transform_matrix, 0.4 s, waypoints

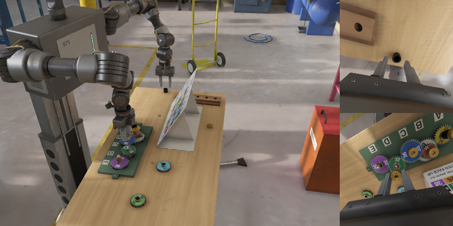R 328 -15 133, 0 0 -100, -11 99 0, 28. L 182 592 52, 0 -1 -100, -96 -29 0, 44. Base. Camera 1032 -856 988, -41 72 -56, 88 48 -2
right matrix: -0.994 -0.114 0.000 0.328 -0.114 0.994 0.002 -0.015 0.000 0.002 -1.000 0.133; gripper: 0.028
left matrix: 0.294 -0.956 0.003 0.182 -0.956 -0.294 -0.005 0.592 0.006 -0.001 -1.000 0.052; gripper: 0.044
base: 0.000 0.000 0.000

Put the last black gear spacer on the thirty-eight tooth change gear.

right matrix: -0.965 -0.261 0.000 0.327 -0.261 0.965 0.001 -0.013 0.000 0.001 -1.000 0.091; gripper: 0.001
left matrix: 0.295 -0.956 -0.004 0.180 -0.956 -0.295 -0.001 0.594 -0.001 0.004 -1.000 0.029
